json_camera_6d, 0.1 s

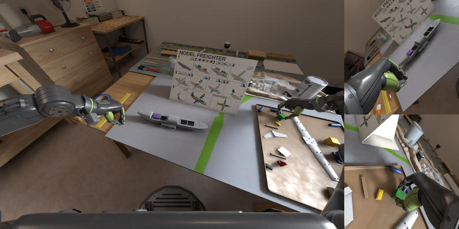R 618 3 639, 0 66 75, -37 -70 61, 24, tips 15 28 124, 24 66 125, 6 66 125, -10 40 64, -21 39 58. L -222 31 491, 1 65 76, -54 64 -54, 0, tips 15 -41 124, 24 -49 125, 6 -50 125, -10 -41 61, -21 -40 55. Base. Head 0 49. Camera 534, 0 -65 -76
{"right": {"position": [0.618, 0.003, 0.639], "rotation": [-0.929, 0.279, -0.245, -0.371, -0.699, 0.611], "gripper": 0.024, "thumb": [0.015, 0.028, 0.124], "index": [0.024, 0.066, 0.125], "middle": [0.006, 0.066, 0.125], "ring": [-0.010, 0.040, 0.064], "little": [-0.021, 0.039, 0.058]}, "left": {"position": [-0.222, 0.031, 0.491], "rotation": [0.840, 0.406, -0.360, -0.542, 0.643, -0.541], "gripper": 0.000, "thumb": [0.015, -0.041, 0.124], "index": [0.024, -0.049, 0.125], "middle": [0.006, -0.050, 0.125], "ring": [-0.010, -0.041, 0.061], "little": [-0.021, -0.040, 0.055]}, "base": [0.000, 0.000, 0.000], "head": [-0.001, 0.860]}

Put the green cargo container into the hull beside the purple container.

{"right": {"position": [0.617, 0.000, 0.635], "rotation": [-0.929, 0.279, -0.245, -0.371, -0.699, 0.611], "gripper": 0.009, "thumb": [0.017, 0.040, 0.120], "index": [0.023, 0.058, 0.123], "middle": [0.006, 0.060, 0.123], "ring": [-0.010, 0.040, 0.061], "little": [-0.020, 0.040, 0.056]}, "left": {"position": [-0.222, 0.032, 0.491], "rotation": [0.840, 0.405, -0.361, -0.542, 0.643, -0.541], "gripper": 0.000, "thumb": [0.015, -0.044, 0.123], "index": [0.023, -0.047, 0.124], "middle": [0.006, -0.048, 0.124], "ring": [-0.010, -0.042, 0.061], "little": [-0.021, -0.040, 0.055]}, "base": [0.000, 0.000, 0.000], "head": [-0.001, 0.860]}
